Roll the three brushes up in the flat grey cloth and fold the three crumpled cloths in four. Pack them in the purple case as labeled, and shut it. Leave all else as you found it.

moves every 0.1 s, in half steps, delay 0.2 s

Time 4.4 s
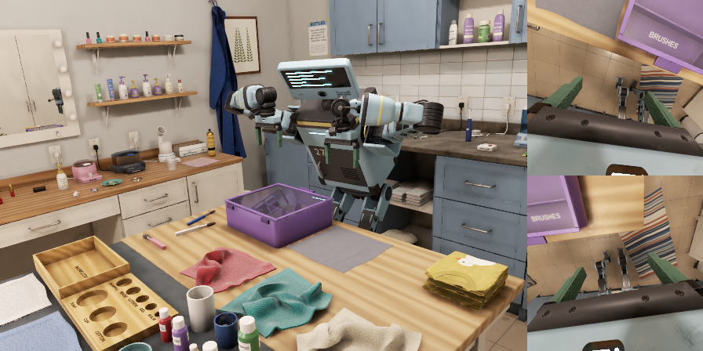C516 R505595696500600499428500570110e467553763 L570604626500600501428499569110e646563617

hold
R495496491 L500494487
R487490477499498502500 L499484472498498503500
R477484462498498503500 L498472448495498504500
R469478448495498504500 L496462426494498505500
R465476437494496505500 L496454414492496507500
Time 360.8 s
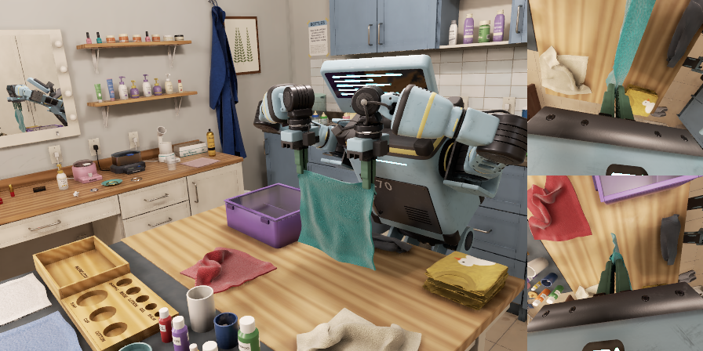C516 R527585545500600500576500565005e506552617 L564586501500600500577500564005e634555476

hold
hold
hold
hold
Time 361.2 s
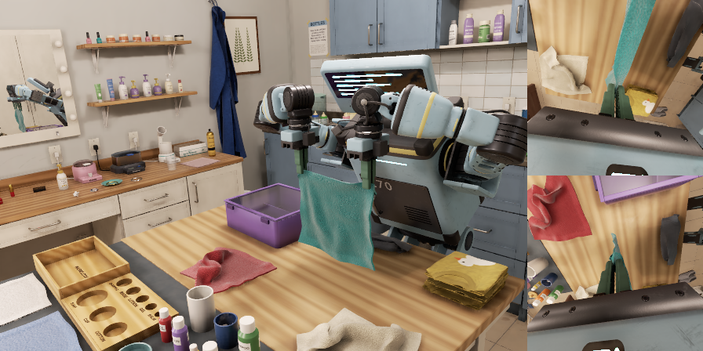C516 R527585545500600500576500565005e506552617 L564586501500600500577500564005e634555476

hold
hold
R505506506 L506504505
R513512513 L514512511
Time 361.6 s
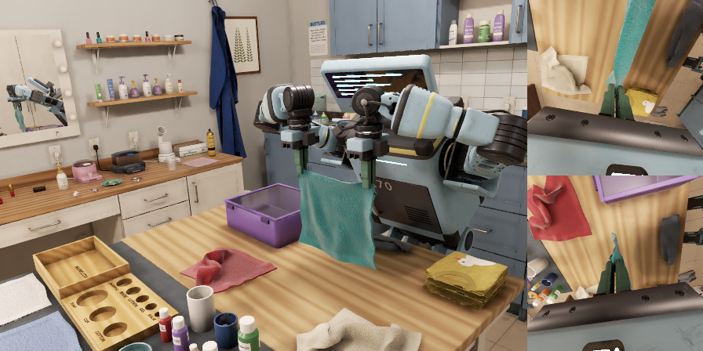C516 R527585545500600500576500565005e506552617 L564586501500600500577500564005e634555476

R522520517 L524520518
R528524522 L527526524
R530526526 L529528525501500498500
R527528524 L527528524
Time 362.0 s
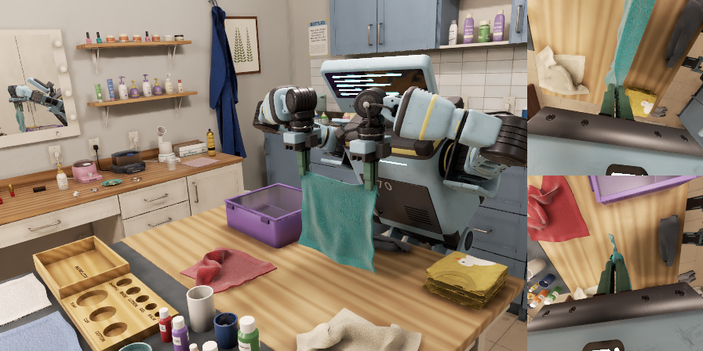C516 R530588547500600500576500565005e505553618 L567589503500600499577501564005e636556475

R519532515 L518532516e516508492
R506536505 L505536506
R494538495 L494538495
R484540488 L484540488
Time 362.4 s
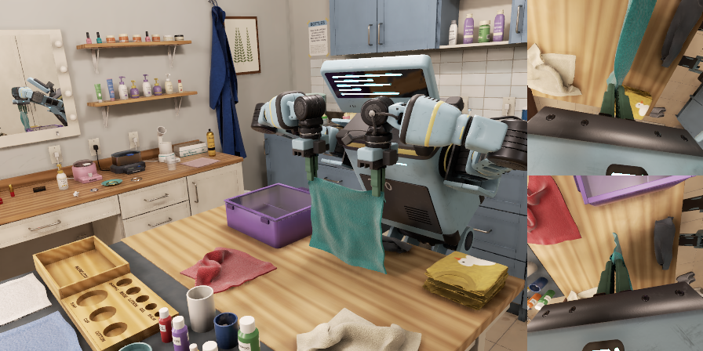C516 R535594552499600500576500565005e503555620 L572595508500600500576500564005e639558473

R477538480 L477538480
R474536478 L474534478
R473532476 L473532476
R473530476 L473530476
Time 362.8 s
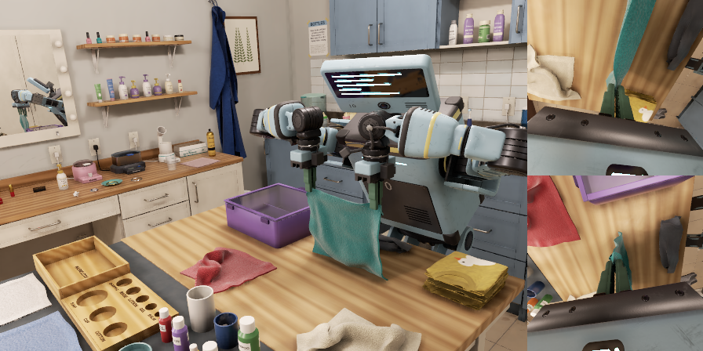C516 R533602550500600500576500564005e501559619 L570604506501600500576499565005e638562472

R473532476 L471530475
R473532476e500512490 L470532477e487510500
R471532475 L470532477
R471530475 L473530476
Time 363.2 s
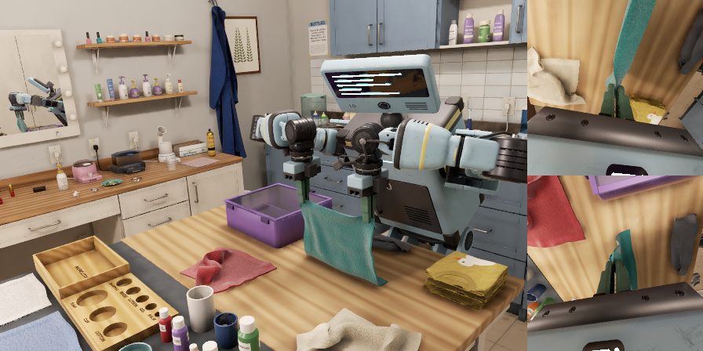C516 R526610544500600500576500565005e501564616 L563611500501600500576499565005e634566472

R471532475 L473532476
R471532475 L471530475
R473532476 L471530475
R473530476 L471530475
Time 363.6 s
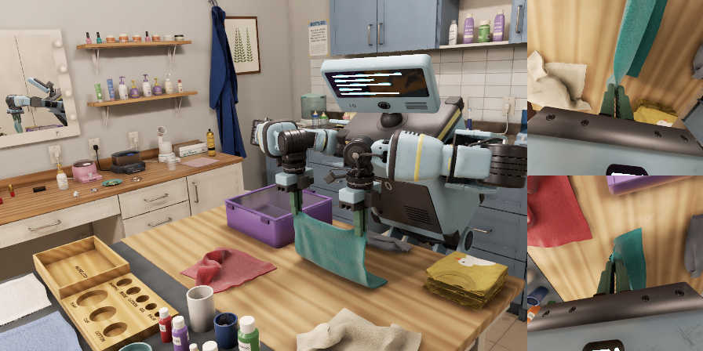C516 R520616539500600500576500564005e501567614 L558617495501600500576500565005e631569472

R473530476 L470530477
R470530477 L470530477
R470532477500500500500 L471530475
R473530476 L473530476502502501500e481510505
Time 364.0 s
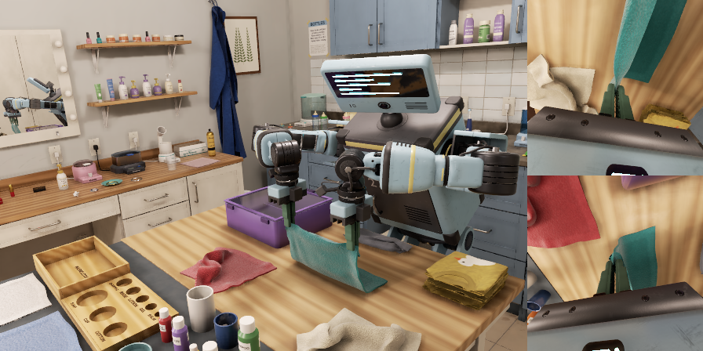C516 R514623534500600500576500565005e501571610 L551624490501600500576500565005e626573473

R477524480 L477524480
R485516486 L485516486
R492508494 L492510494
hold
